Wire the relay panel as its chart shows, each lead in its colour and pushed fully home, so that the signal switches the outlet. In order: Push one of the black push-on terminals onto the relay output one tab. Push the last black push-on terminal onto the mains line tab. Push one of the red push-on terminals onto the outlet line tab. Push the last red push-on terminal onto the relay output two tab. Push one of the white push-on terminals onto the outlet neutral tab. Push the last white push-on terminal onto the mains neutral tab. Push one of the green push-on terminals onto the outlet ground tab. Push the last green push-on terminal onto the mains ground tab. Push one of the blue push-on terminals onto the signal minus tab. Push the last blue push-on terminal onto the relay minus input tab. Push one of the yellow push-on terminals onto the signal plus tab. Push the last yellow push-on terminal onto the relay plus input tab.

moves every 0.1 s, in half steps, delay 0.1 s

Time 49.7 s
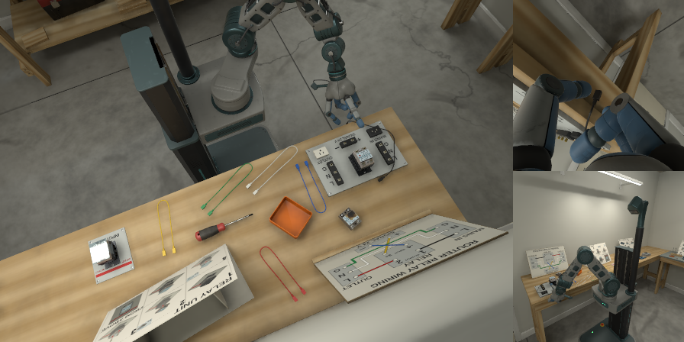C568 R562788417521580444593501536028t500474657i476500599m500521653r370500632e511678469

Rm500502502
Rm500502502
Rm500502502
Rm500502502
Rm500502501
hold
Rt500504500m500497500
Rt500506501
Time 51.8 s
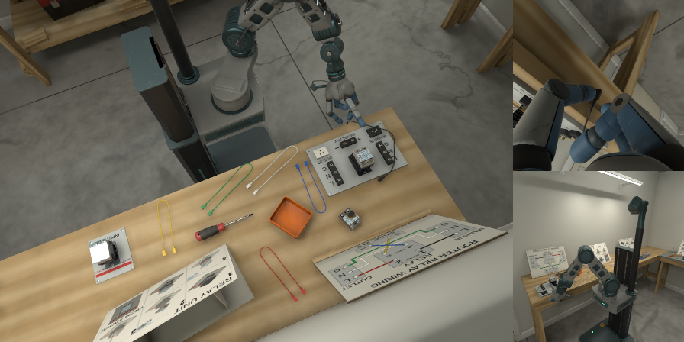C568 R562787417524580446591501542018t500482658i476500599m500518657r370500632e511677468

R493496495501460504500
R495496494500458503500
R495496494497458502500
R495496497496458501500
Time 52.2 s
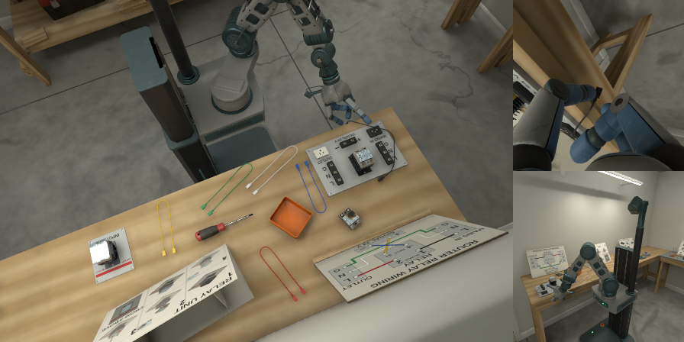C568 R561786417536581454575504566018t500482658i476500599m500518657r370500632e505673464

R493494495494458499500
R493496495493458501500e470494475
R495496497492460499500e469502476
R495496497493464498500
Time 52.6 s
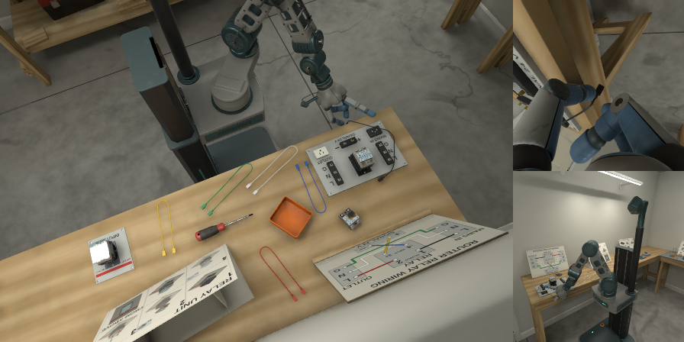C568 R560785416548579463552509585018t500482658i476500599m500518657r370500632e500671459

R496496495493474498500
R499498496496482498500
R498500501
R497500500499498498500
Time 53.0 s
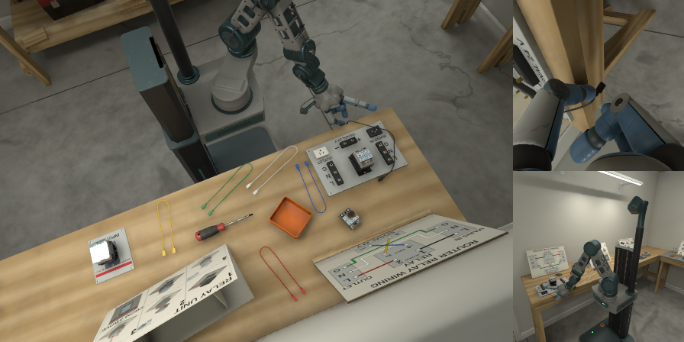C568 R560785415556577468536512592018t500482658i476500599m500518657r370500632e496671455

R500500500
R500500500500500500500
hold
hold
R502504499r501500501
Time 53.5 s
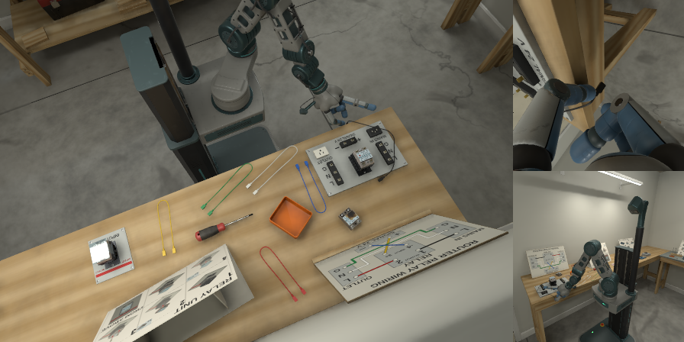C568 R560785416556577468536512592018t500482658i476500599m500518657r370500632e496671455

R503506498
R509510495
R512512493502500499500r502500502
R513514490r503500502
